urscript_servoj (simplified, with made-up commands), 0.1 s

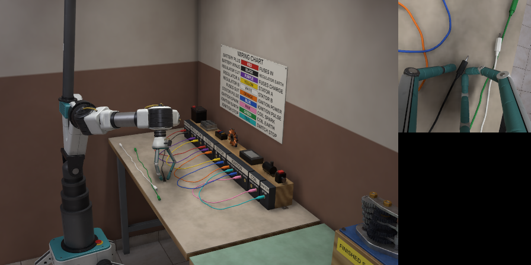R joints 119 57 -124 123 -91 92 82, 371 -299 12, -12 -34 -93, -94 34 0, 15, tips 0 -27 199, 8 4 200, -5 4 198. Torso joints 264. Base. Camera -430 -2183 997, 44 83 -34, 88 -47 0
servoj([2.0684, 0.9880, -2.1586, 2.1432, -1.5878, 1.6112, 1.4380])
rq_move(233)
set_thumb([0.000, -0.027, 0.199])
set_index([0.008, 0.004, 0.200])
set_middle([-0.005, 0.004, 0.198])
set_torso([0.264])
set_base([0.000, 0.000, 0.0000])

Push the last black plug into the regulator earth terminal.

servoj([2.0652, 0.9909, -2.1610, 2.1420, -1.5917, 1.6081, 1.4354])
rq_move(239)
set_thumb([0.000, -0.022, 0.200])
set_index([0.003, 0.002, 0.200])
set_middle([-0.003, 0.002, 0.199])
set_base([0.000, 0.000, -0.0003])
